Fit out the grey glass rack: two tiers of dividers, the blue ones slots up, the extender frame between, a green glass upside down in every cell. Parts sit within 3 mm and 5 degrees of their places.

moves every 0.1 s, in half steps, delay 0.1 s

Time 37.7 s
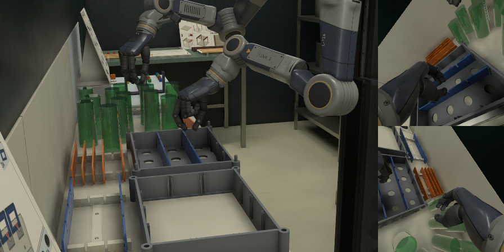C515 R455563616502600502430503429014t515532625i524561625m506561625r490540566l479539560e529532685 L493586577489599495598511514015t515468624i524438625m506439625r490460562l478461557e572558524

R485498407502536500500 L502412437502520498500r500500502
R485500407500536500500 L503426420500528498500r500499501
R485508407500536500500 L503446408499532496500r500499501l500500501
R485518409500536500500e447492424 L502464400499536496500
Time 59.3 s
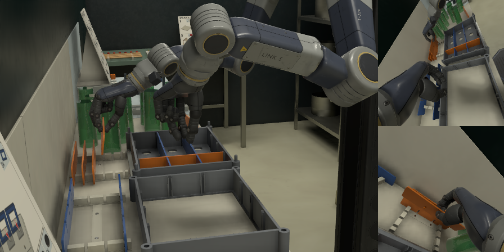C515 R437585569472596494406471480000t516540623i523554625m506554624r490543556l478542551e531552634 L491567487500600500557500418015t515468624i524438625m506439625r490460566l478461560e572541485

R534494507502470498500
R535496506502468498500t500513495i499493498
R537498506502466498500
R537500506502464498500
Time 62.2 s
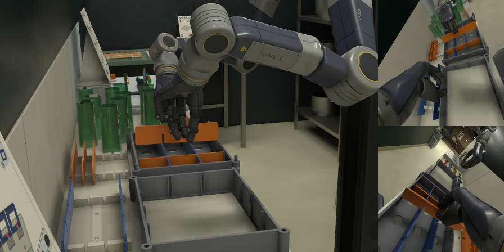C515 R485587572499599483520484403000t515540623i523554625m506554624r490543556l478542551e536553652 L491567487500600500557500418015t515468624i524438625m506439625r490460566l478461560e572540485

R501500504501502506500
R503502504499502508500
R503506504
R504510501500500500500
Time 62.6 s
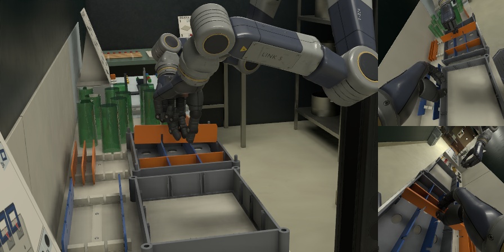C515 R484587572495598483519485403000t515540623i523554625m506554624r490543556l478542551e538553652 L491567487500600500557500418015t515468624i524438625m506439625r490460566l478461560e572540485

R504510501
R504508501
R503506504t500512496i499493497
R503504504501500496500
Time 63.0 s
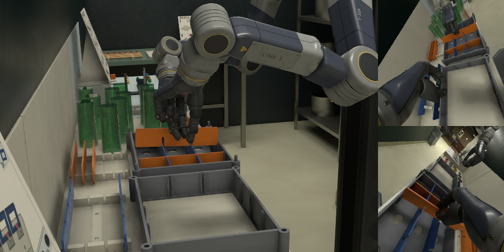C515 R485590572495599484519485403000t515540623i523554625m506554624r490543556l478542551e539554652 L491567487500600500557500418015t515468624i524438625m506439625r490460566l478461560e572540485

R500502502501500494500
R496504501501500494500
R496506501501500494500
R498508500
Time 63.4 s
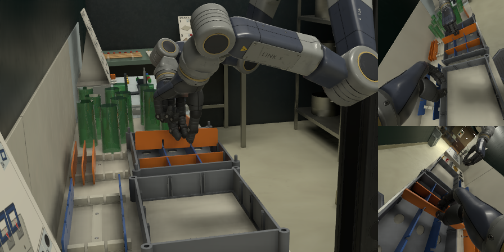C515 R484591572499599485518485403000t515540624i523554625m506554624r490543556l478542551e537553652 L491567487500600500557500418015t515468624i524438625m506439625r490460566l478461560e572540485

R500510502500500498500
R500508502
hold
hold
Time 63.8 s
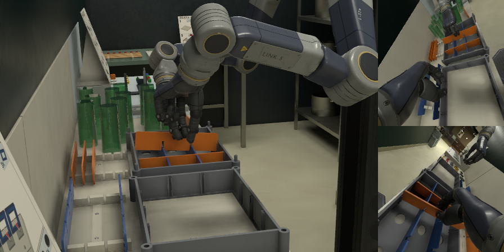C515 R484593572501599485518485403000t515540624i523554625m506554624r490543556l478542551e536553651 L492567487500600500557500418015t515468624i524438625m506439625r490460566l478461560e572540485

hold
R498498502500500498500
R498494502501500494500
R498490502501500494500
R500484502501500494500
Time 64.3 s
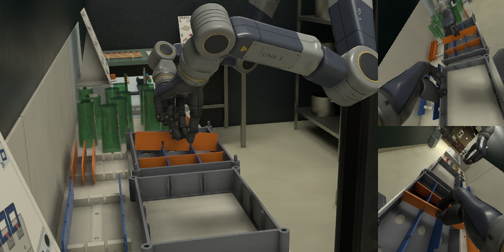C515 R484592572503599485518485403000t515540624i523554625m506554624r490543556l478542551e535552651 L491567487500600500557500418015t515468624i524438625m506439625r490460566l478461560e572540485

R500476502e483492507
R502470502e485492509
R502474502502502502500
R502482500506502501500
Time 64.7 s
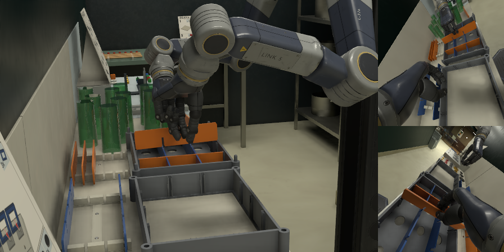C515 R484588572506599486518485403000t515540624i523554625m506554624r490543556l478542551e532551652 L491567487500600500557500418015t515468624i524438625m506439625r490460566l478461560e572541485

R502490500
hold
hold
R502500502500502502500
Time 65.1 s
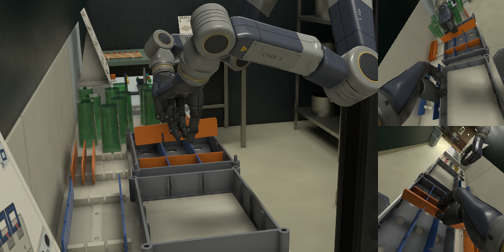C515 R484585572505599489517488402000t515540624i523554625m506554624r490543556l478542551e531550652 L491567487500600500557500418015t515468624i524438625m506439625r490460566l478461560e572541485

R505504503499502508500
R509508503499502516500
R507510503499502516500
R504510501500500510500
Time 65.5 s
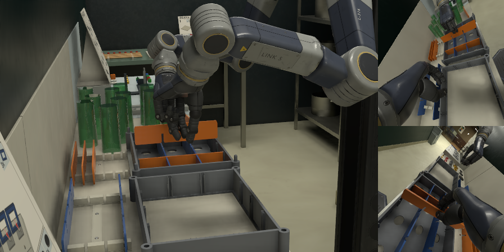C515 R484586572499599488516489402000t515540624i523554625m506554624r490543556l478542551e534552652 L491567487500600500557500418015t515468624i524438625m506439625r490460566l478461560e572541485

R502510502
R502510502
R504508501
R505506503500500498500
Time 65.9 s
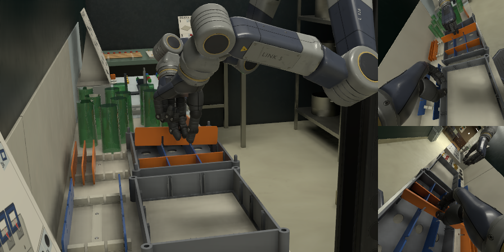C515 R484589572495599488517489402000t515540624i523554625m506554624r490543556l478542551e537553652 L491567487500600500557500418015t515468624i524438625m506439625r490460566l478461560e572541485

R503504504501500496500
R500502502501500494500
R498504500501500492500
R498506500501500494500
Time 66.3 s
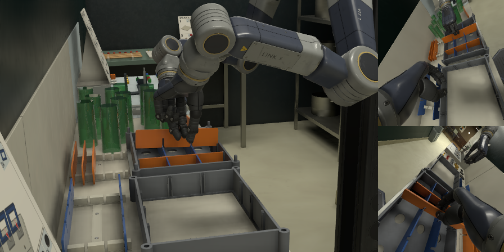C515 R485590572497599489517489402000t515540624i523554625m506554624r490543556l478542551e536553652 L491567487500600500557500418015t515468624i524438625m506439625r490460566l478461560e572541485

R498508500501500496500
R500510502
R500508502
hold
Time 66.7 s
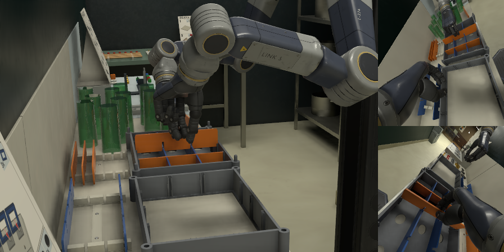C515 R484592572501599490516490402000t515540624i523554625m506554624r490543556l478542551e534552652 L491567487500600500557500418015t515468624i524438625m506439625r490460566l478461560e572541485

hold
hold
R503514504
R503530504
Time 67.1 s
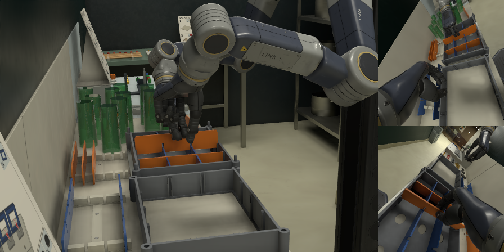C515 R484593572501599489516489402000t515540624i523554625m506554624r490543556l478542551e534552652 L491567487500600500557500418015t515468624i524438625m506439625r490460566l478461560e572541485

R502536502
R502532502
R502526502
R500518502
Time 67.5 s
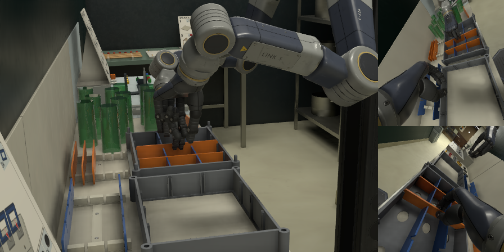C515 R484601572501599490516489402000t515540624i523554625m506554624r490543556l478542551e536553651 L491567487500600500557500418015t515468624i524438625m506439625r490460566l478461560e572541485

hold
hold
Rt501510496i499496498m499495497
Rt500503499i500499499m500498499
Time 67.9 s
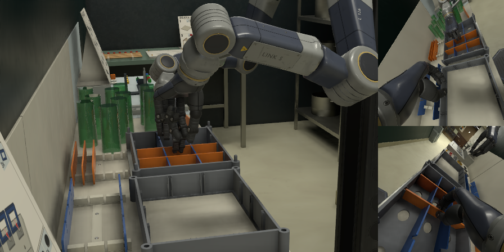C515 R484602572501599489516489402000t515540624i523554625m506554624r490543556l478542551e536553650 L491567487500600500557500418015t515468624i524438625m506439625r490460566l478461560e572541485

Rt500499500i500501500m500501500
R502500502t500498500i500502500m500502500
Rt500497500i500503500m500503500
Rt500496500i500504500m500504500
Ri500504500m500504500r500499501l500499501
Rt500497500r500499502
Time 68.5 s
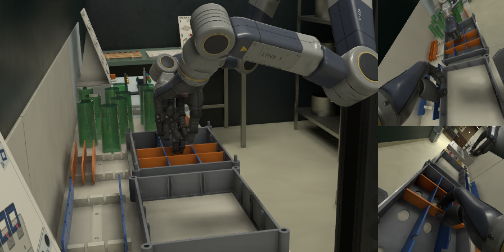C515 R484602572501599490516490402007t515536624i524558625m506558624r490543556l478542551e536553650 L491567487500600500557500418015t515468624i524438625m506439625r490460566l478461560e572541485

Ri500502501m500502501r500498506l501498505
Rt500498501i500502501r500499504l501499504
Rr500499507l501498503
Rm500501500r500499505l500500504
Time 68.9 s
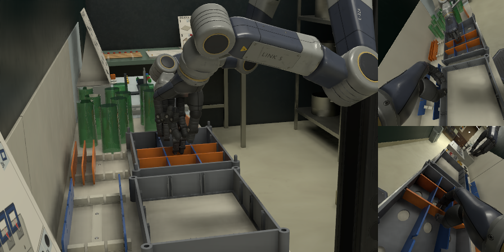C515 R484602572501599490516490402013t515533624i524561625m506561625r490541561l479540555e536553650 L491567487500600500557500418015t515468624i524438625m506439625r490460566l478461560e572541485

R500496502r500499503l500500504
R500478502r500500502
R500458502498502500500r500500501
R492456503498508500500
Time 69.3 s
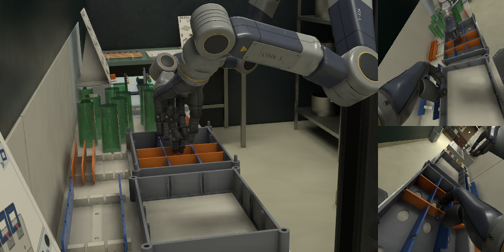C515 R484600572501599489516489402015t515532625i523562625m506562625r490540565l478539559e536553651 L491567487500600500557500418015t515468624i524438625m506439625r490460566l478461560e572541485

R484466501496516499500
R474480500494524499500
R465490500492530499500
R462496500490534500500
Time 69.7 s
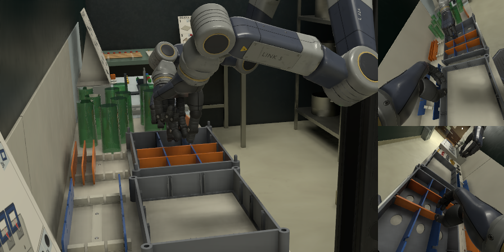C515 R480593572500599486505486401015t515532625i523562625m506562625r490540566l478539560e536553651 L491567487500600500557500418015t515468624i524438625m506439625r490460566l478461560e572541485

R462500500490536502500
R460500501490536502500e512506500
R459498499490536504500e510504498
R459500499490536504500
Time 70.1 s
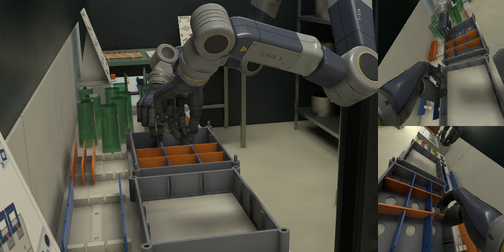C515 R471593571495598480479479404015t515532625i523562625m506562625r490540566l478539560e539554650 L491567487500600500557500418015t515468624i524438625m506439625r490460566l478461560e572541485

R461500498490536504500
R461500498493536505500
R461498498493536505500
R461498498491536506500
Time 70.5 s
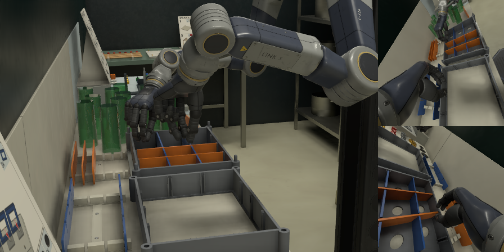C515 R462593570487596476455473415015t515532625i523562625m506562625r490540566l478539560e542556648 L491567487500600500557500418015t515468624i524438625m506439625r490460566l478461560e572541485

R461498498491536508500
R463500498493536507500
R461500498493536507500
R461500496493536509500
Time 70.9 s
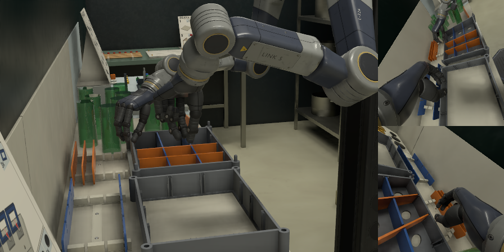C515 R452593570477594475435466432015t515532625i523562626m506562625r490540566l478539560e544556645 L491567487500600500557500418015t515468624i524438625m506439625r490460566l478461560e572541485

R461498496493536509500
R461500498495538509500
R461500498495538509500
R461498496495536509500
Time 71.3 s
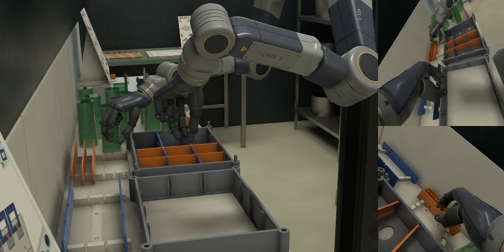C515 R443593569465591479421459453015t515532625i523562625m506562625r490540566l478539560e544557639 L491567487500600500557500418015t515468624i524438625m506439625r490460566l478461560e572541485

R461498496497536509500
R463500496498534511500
R469504497497530509500
R480510499499520506500
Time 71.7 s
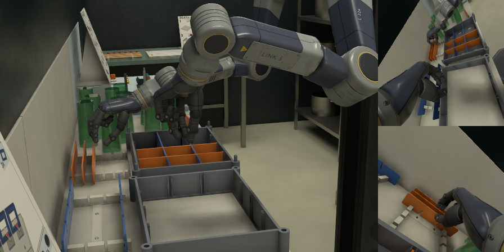C515 R434593568455588487415453476015t515532625i523562626m506562625r490540566l478539560e541556629 L491567487500600500557500418015t515468624i524438625m506439625r490460566l478461560e572541485

R488514502499512504500
R494510503
R500502502500502502500
hold
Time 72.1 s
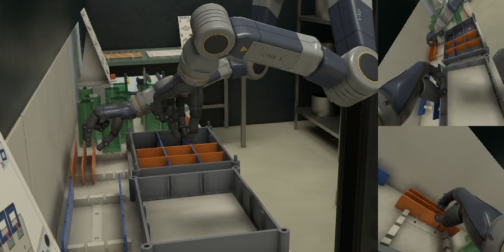C515 R430596567451587491415450485015t515532625i523562626m506562625r490540566l478539560e539554625 L491567487500600500557500418015t515468624i524438625m506439625r490460566l478461560e572541485

hold
R501504504501500494500
R501512504502500488500
R500520502500500490500
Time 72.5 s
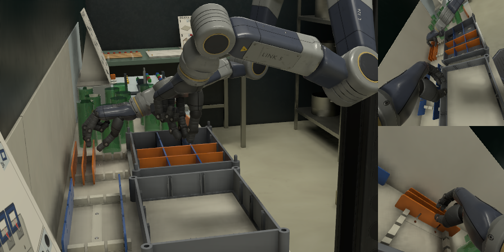C515 R430597568452587492414451485015t515532625i523562626m506562625r490540566l478539560e538554625 L491567487500600500557500418015t515468624i524438625m506439625r490460566l478461560e572541485

R500524502499500494500
R502528502
R502526502t500505500i500495500m500496500
R502514502500500500500m500495500
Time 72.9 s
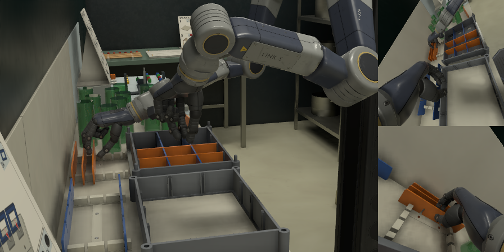C515 R430602568457590492411456485015t515532625i523562626m506562625r490540566l478539560e537553624 L491567487500600500557500418015t515468624i524438625m506439625r490460566l478461560e572541485

R500502502502500498500t500503500i500497500m500498500
R498498502503500491500t500506498i500497499m500498499r500500499l500500499
R498498502502500486500t500501500i500499500m500498500r499500500l501500500
R498496502503500481500i500499500
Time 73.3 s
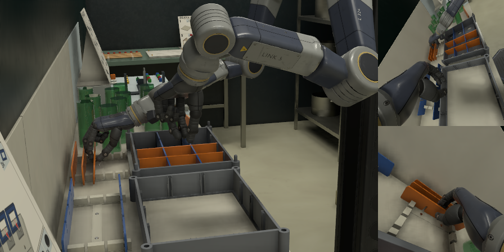C515 R430604568460591493410459484005t515537624i524557626m506558625r490540566l478539559e535552623 L491567487500600500557500418015t515468624i524438625m506439625r490460566l478461560e572541485

R498496502503500481500t500499500m500501500
R498498502502500488500m500499500
Rr501500500
R502498502
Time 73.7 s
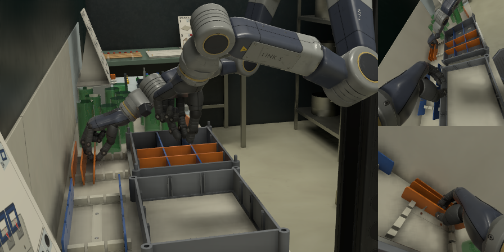C515 R430604568471596495406471484004t515538624i524557626m506557625r489540566l479539560e532551622 L491567487500600500557500418015t515468624i524438625m506439625r490460566l478461560e572541485

Rt500503501i500495500m500496500
Ri500494500m500494500
Rt500505500i500499499m500499499
Rt500505498i499496498m500497498
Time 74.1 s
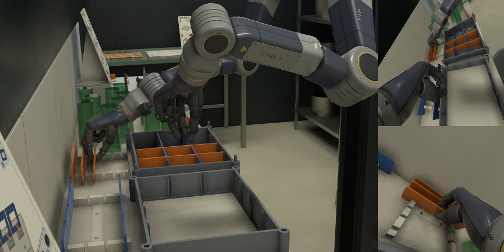C515 R430604568471596495406471484001t515539625i524555627m507555626r490540566l479539560e532551622 L491567487500600500557500418015t515468624i524438625m506439625r490460566l478461560e572541485

Rt501511495i498493497m499494496r500500498l500500498
Rt502516493i498489496m499490495r500500497
Rt502517493l500500497
Rt502516494i497490496r500500497
Rr499500497l501501498
